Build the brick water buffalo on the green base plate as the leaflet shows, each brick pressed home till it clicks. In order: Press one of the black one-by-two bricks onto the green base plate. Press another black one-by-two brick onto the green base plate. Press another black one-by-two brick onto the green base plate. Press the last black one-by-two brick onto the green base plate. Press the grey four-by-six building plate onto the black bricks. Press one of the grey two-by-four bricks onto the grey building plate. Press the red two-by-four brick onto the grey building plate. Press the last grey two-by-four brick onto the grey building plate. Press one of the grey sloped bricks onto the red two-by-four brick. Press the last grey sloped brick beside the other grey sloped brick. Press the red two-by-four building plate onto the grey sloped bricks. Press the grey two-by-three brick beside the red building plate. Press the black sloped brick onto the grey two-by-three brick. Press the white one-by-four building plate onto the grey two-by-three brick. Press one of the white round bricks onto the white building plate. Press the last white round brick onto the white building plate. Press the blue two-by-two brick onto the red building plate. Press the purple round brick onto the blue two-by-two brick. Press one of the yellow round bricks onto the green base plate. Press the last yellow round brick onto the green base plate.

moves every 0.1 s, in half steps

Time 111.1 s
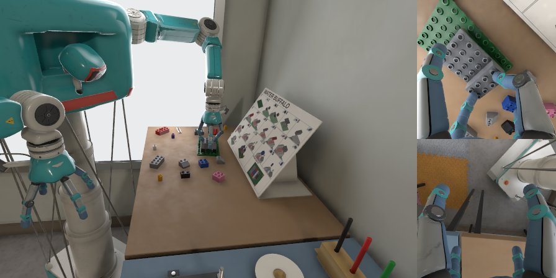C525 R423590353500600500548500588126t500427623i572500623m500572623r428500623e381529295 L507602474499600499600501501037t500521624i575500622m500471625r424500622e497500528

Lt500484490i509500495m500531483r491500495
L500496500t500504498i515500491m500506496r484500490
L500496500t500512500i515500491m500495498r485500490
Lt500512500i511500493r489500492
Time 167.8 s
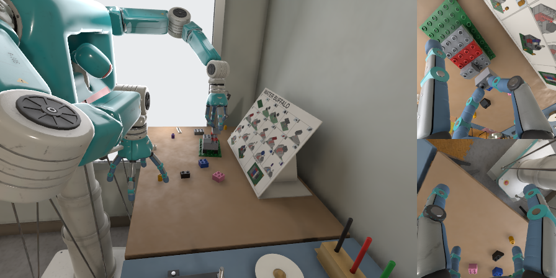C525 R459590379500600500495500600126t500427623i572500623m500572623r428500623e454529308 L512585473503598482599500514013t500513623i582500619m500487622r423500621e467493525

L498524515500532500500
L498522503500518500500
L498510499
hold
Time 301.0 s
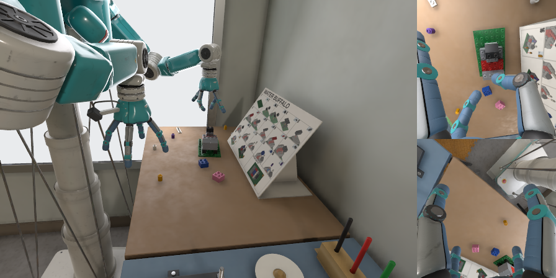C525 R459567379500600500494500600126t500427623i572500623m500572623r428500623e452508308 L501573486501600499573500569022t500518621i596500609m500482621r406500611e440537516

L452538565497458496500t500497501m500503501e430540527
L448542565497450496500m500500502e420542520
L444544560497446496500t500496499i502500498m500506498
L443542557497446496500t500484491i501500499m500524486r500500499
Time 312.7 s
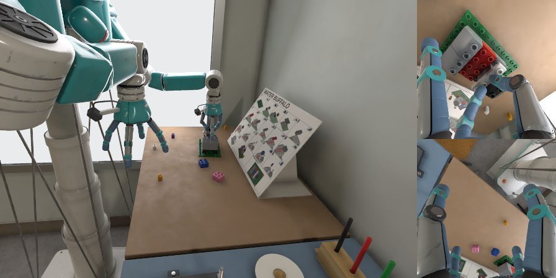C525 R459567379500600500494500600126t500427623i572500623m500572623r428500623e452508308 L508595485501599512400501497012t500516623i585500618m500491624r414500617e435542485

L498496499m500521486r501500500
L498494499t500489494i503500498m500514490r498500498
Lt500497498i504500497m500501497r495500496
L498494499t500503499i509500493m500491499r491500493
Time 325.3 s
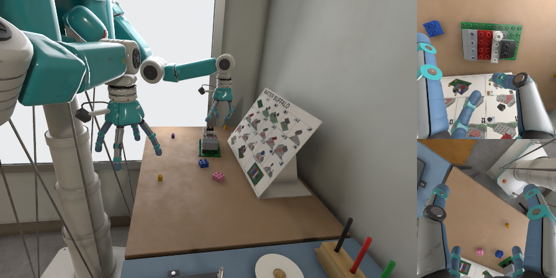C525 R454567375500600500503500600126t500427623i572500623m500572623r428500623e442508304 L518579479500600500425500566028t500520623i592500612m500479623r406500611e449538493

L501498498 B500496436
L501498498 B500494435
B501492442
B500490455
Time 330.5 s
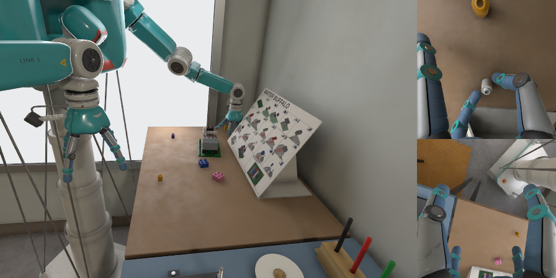C525 R440567363500600500527500596126t500427623i572500623m500572623r428500623e411509297 L536614519500600501551500586028t500520623i592500612m500479623r406500611e470530515

hold
L500496500498500499500
L502496501
L502496501
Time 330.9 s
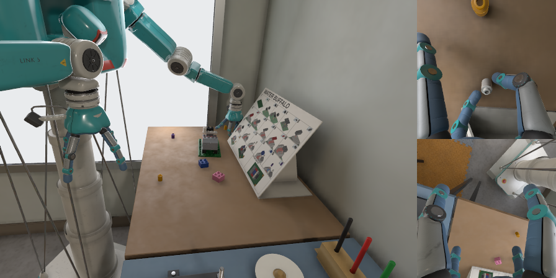C525 R440567363500600500527500596126t500427623i572500623m500572623r428500623e411509297 L536614519500600500551500586028t500520623i592500612m500479623r406500611e470530515

hold
hold
hold
Lt500495500m500504500
hold
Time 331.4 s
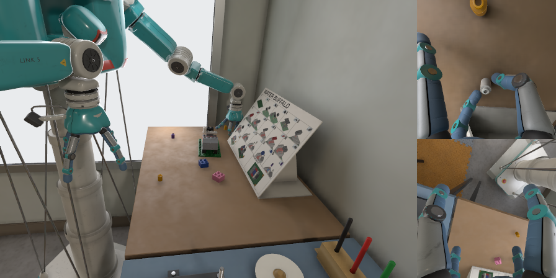C525 R440567363500600500527500596126t500427623i572500623m500572623r428500623e411509297 L537614519500600500551500586024t500518623i592500612m500481623r406500611e471530515

Lt500495500m500504500
Lt500495500m500505500
Lt500495500
Lt500495500m500505500
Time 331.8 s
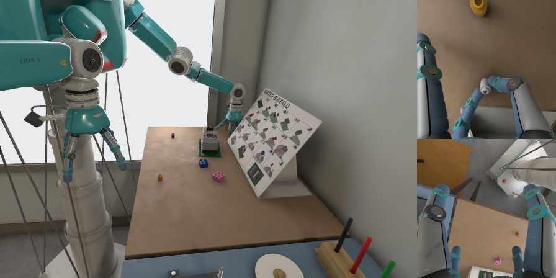C525 R440567363500600500527500596126t500427623i572500623m500572623r428500623e411509297 L537614519500600500551500586014t500512623i592500612m500485623r406500611e471530515

Lt500495500m500505500
Lt500489493i503500497m500517490r499500499
Lt500478484i501500499m500531476r501500501
Lt500471474i498500502m500539461r504500503
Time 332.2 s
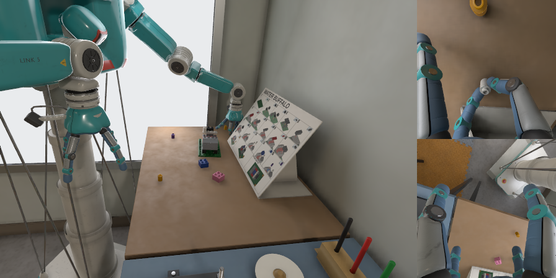C525 R440567363500600500527500596126t500427623i572500623m500572623r428500623e411509297 L537614519500600500551500586010t500510623i592500613m500487623r407500612e471530515

L496488503t500472476i496500503m500538464r505500504
L490468506t500472476i496500503m500538464r505500504
L470464520t500472477i496500503r506500504
L441478536i496500502r504500503
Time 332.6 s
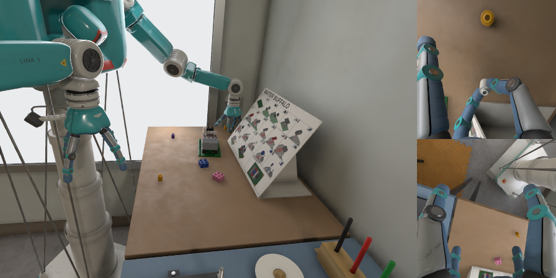C525 R440567363500600500527500596126t500427623i572500623m500572623r428500623e411509297 L532609522500600500551500586009t500509622i587500616m500487622r414500617e465533521

L419484542e411538560
L411478533i498500501r502500501e404534557
L422462505500504500500i495500503r501500501e418524544
L445444463499510502500
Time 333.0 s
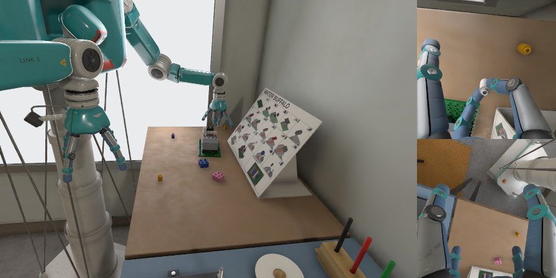C525 R440567363500600500527500596126t500427623i572500623m500572623r428500623e411508297 L515603525500600500552500585009t500509622i582500619m500487622r416500618e445540533

L472434432500518500500t500473478r502500501
L487434417500526500500r501500500
L494436412500524500500
L497440411500518500500i499500500r502500501
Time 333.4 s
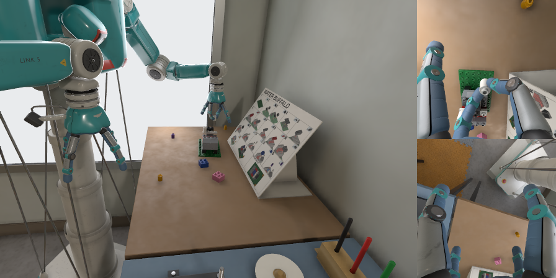C525 R440567363500600500527500596126t500427623i572500623m500572623r428500623e411508297 L512589507501600500565499576009t500509622i579500621m500487622r417500618e444541533

L500448410499512502500r504500502e528506463
L501454411499506502500e533508454
L503474421i497500501r504500502e527508456
L503504437
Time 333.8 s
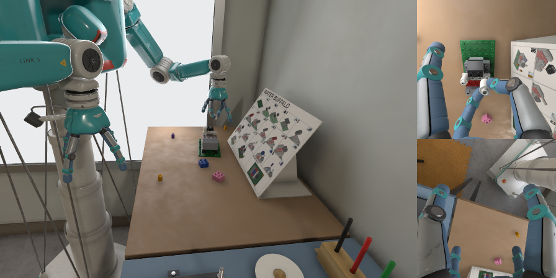C525 R440567363500600500527500596126t500427623i572500623m500572623r428500623e411509297 L512582489500600500569500573009t500509622i577500621m500487622r421500621e450542524

L501524457r503500501
L502532480
L500528496
L497514501
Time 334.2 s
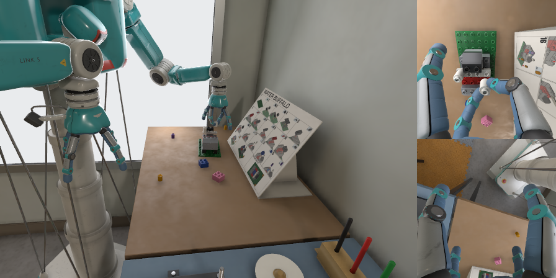C525 R440567363500600500527500596126t500427623i572500623m500572623r428500623e411509297 L513588485500600500568500573009t500509622i576500622m500487622r424500621e450544520

hold
hold
hold
L501506503494500499500
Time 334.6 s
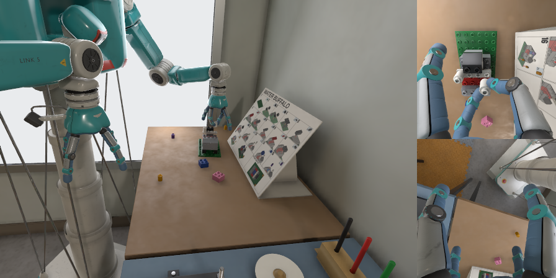C525 R440567363500600500527500596126t500427623i572500623m500572623r428500623e411509297 L513589485500600500569500573009t500509622i576500622m500487622r424500621e450544520

L502514508489500499500
L501518510488500500500
L502518508488500500500
L501512503
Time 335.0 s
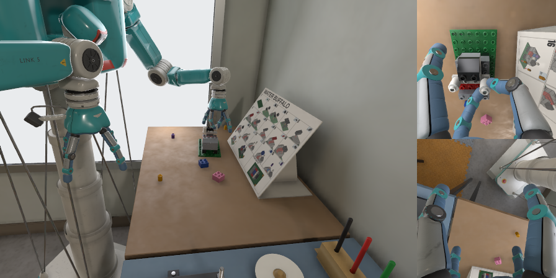C525 R440567363500600500527500596126t500427623i572500623m500572623r428500623e411509297 L513593487500600492569506573009t500509622i576500622m500487622r424500621e448544521

L500506500
L499502497
L499500497
L499500497
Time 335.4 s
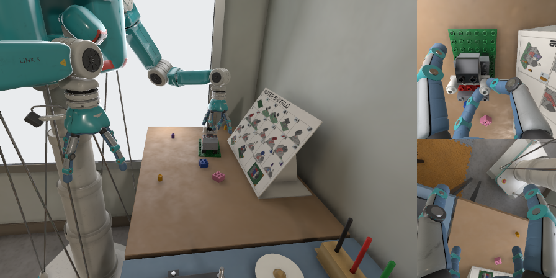C525 R440567363500600500527500596126t500427623i572500623m500572623r428500623e411509297 L513594486500600491569507573009t500509622i576500622m500487622r424500621e448545521

L499500497
L499500497504500500500
L499500497509500500500
L499500497511500501500
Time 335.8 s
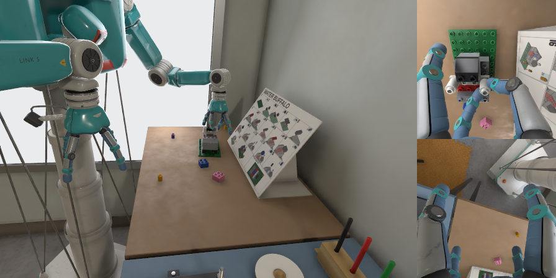C525 R440567363500600500527500596126t500427623i572500623m500572623r428500623e411509297 L514594486500600495569504573009t500509622i576500622m500487622r424500621e449545520

L499500497511500501500
L498500499507500499500
hold
hold
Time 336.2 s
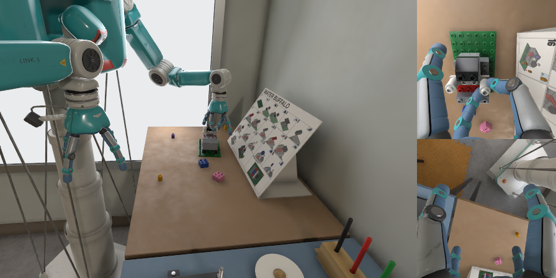C525 R440567363500600500527500596126t500427623i572500623m500572623r428500623e411509297 L514594486500600499569501573009t500509622i576500622m500487622r424500621e450544519

L497496501
L497490501m500539463r501500500
hold
hold
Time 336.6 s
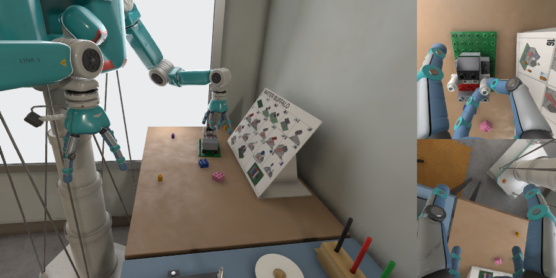C525 R440567363500600500527500596126t500427623i572500623m500572623r428500623e411509297 L513593486500600499569501573009t500509622i576500622m500487622r425500622e450544520

hold
L500498504491500500500
L500498509482500499500
L500500509487500499500
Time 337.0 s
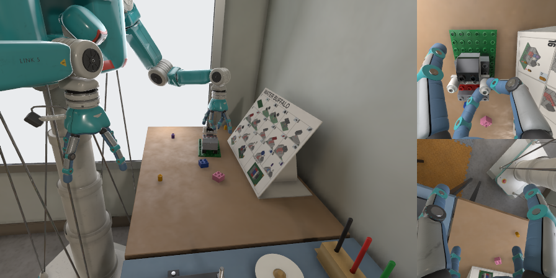C525 R440567363500600500527500596126t500427623i572500623m500572623r428500623e411509297 L514593487500600492568506573009t500509622i576500622m500487622r425500622e449544521

L499502502
L498502499499500502500
L497500496
L500500496
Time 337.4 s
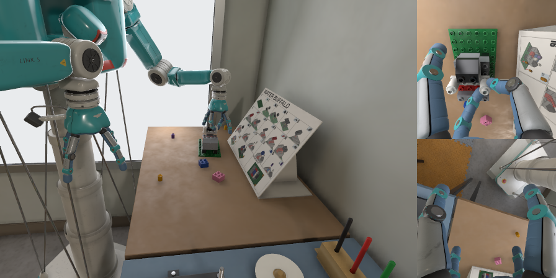C525 R440567363500600500527500596126t500427623i572500623m500572623r428500623e411509297 L513594486499600491568507572009t500509622i576500622m500487622r425500622e448544521

L498500495
L497500496505500498500
L499500497510500499500
L501500498512500500500
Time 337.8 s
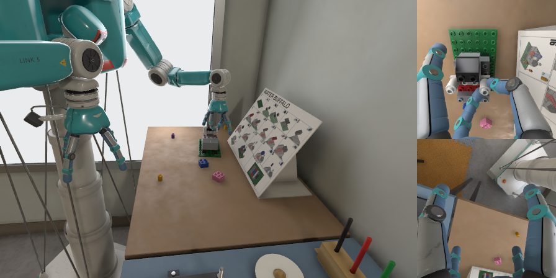C525 R440567363500600500527500596126t500427623i572500623m500572623r428500623e411509297 L514594486500600495569504573009t500509622i576500622m500487622r425500622e449544520

L500500500511500501500
hold
L499498502503500499500
hold
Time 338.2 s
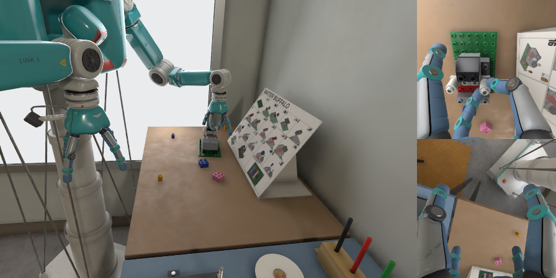C525 R440567363500600500527500596126t500427623i572500623m500572623r428500623e411509297 L514594485500600500569501573009t500509622i576500622m500487622r425500622e450544520

hold
hold
L499502502
hold
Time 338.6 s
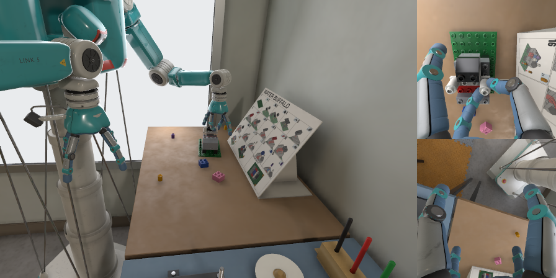C525 R440567363500600500527500596126t500427623i572500623m500572623r428500623e411509297 L514595486500600500569500573009t500509622i576500622m500487622r425500622e450544520

L497504501
L498506499
L500506500
hold
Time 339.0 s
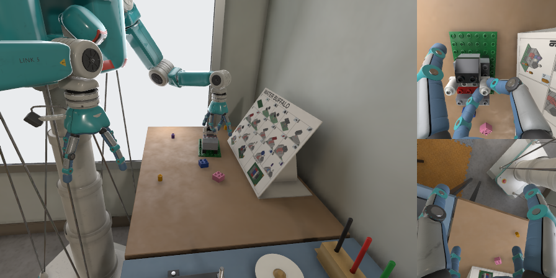C525 R440567363500600500527500596126t500427623i572500623m500572623r428500623e411509297 L514595486500600500569500573008t500509622i576500622m500487622r425500622e450544519

L497500501
hold
L500498500
hold
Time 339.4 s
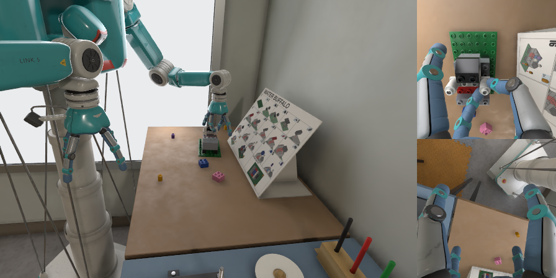C525 R440567363500600500527500596126t500427623i572500623m500572623r428500623e411509297 L514595486500600500569500573009t500509622i576500622m500487622r425500622e450544520

hold
Lt500485491m500524484
Lt500501500m500501500
Lt500501500m500499500
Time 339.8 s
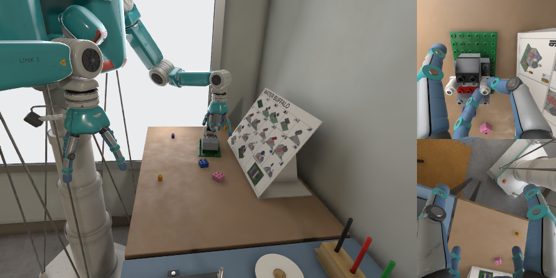C525 R440567363500600500527500596126t500427623i572500623m500572623r428500623e411509297 L514595486500600500569500573012t500511623i576500622m500486623r425500622e450544520

Lt500502500m500498500
Lt500503499m500497499
Lt500509500i506500497m500493500r494500497
L497498501t500516501i511500494m500484500r489500495
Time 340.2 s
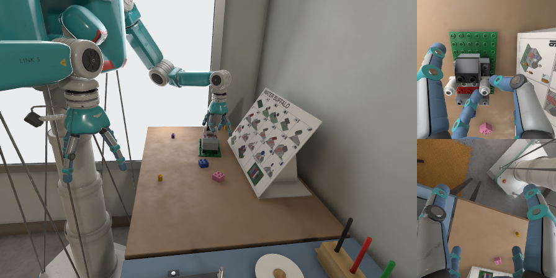C525 R440567363500600500527500596126t500427623i572500623m500572623r428500623e411509297 L514595486500600500569500573023t500517622i578500620m500481623r423500620e450544520

Li512500493m500488501r485500492
Li511500493r489500493
Li509500494m500498500r490500493
Li507500495r493500494
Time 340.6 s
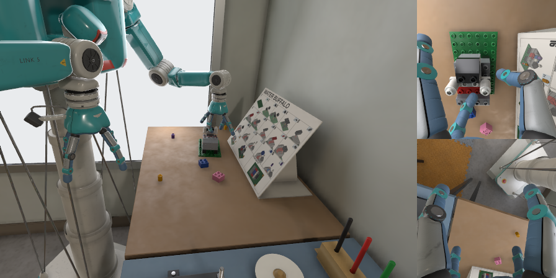C525 R440567363500600500527500596126t500427623i572500623m500572623r428500623e411509297 L513595486500600500569500573044t500528623i592500612m500472623r407500612e450544520

Li506500495r495500496
L500486500r498500498e501502494
L500466500
L494458485500490500500r497500497
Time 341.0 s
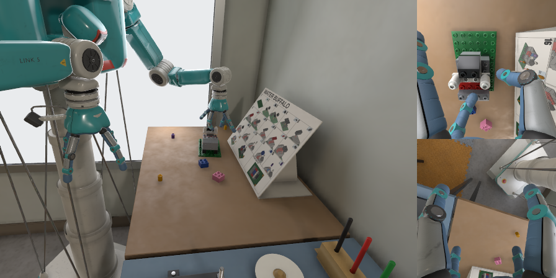C525 R440567363500600500527500596126t500427623i572500623m500572623r428500623e411509297 L514591485500600500568500573044t500528623i596500609m500472623r406500611e450544519

L487460465500474500500
L483476445499462502500
L480498434499452502500r498500498
L479514431500448500500
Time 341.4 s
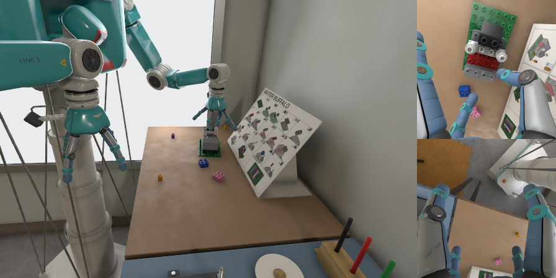C525 R440567363500600500527500596126t500427623i572500623m500572623r428500623e411509297 L510588473499600499542501591044t500528623i596500608m500472623r407500611e449547511

L480518434500446500500
L480516436500446500500r498500498
L480514438500446500500e478514433
L480516436500448500500r498500498
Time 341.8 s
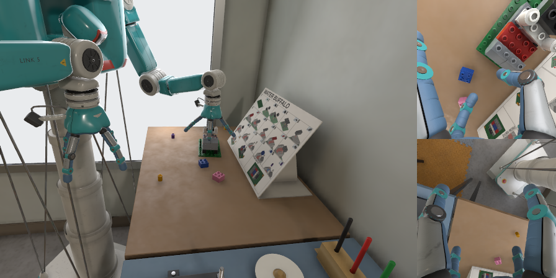C525 R440567363500600500527500596126t500427623i572500623m500572623r428500623e411509297 L506592459500600499503501600044t500528623i596500608m500472623r408500612e445550497

L479518435500448500500r498500498
L481520439500454500500r496500496
L485528453500462500500
L490534469500472500500
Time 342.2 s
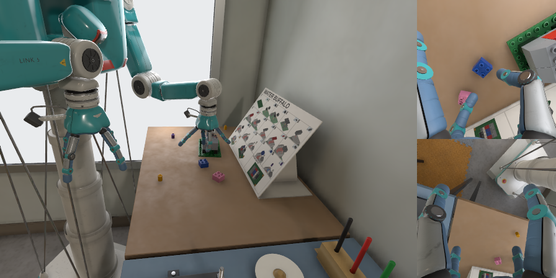C525 R440567363500600500527500596126t500427623i572500623m500572623r428500623e411509297 L502598447500600500471500596044t500528623i596500608m500472623r408500612e441551485

L494534485500482500500
L498524495500490500500
hold
hold
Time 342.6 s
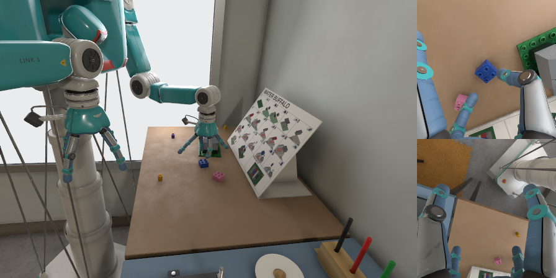C525 R440567363500600500527500596126t500427623i572500623m500572623r428500623e411509297 L502603446500600500465500594044t500528623i596500608m500472623r408500612e440551483

hold
L497498501
L497502501
L496518503
